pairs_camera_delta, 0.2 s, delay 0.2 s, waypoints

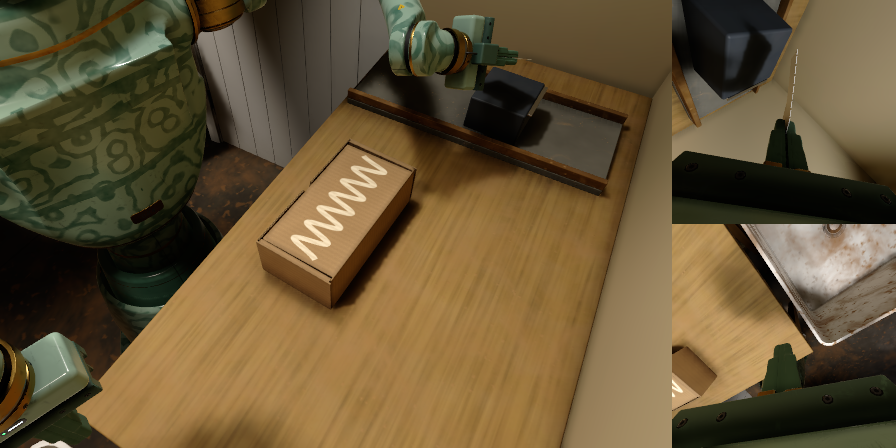R -250 195 441, 4 57 82, -79 52 -32, 0. L 299 -289 802, 86 -11 49, 6 -94 -33, 0. Base. Camera 669, 0 -59 -81

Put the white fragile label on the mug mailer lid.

R: position x=-1 y=+0 z=+0 rotation rx=-0.1 ry=-0.1 rz=-0.2 | L: position x=+0 y=+32 z=-24 rotation rx=+0.0 ry=-0.2 rz=-0.2 grip=+3 | base forward=-9 left=+6 turn_left=+1.6
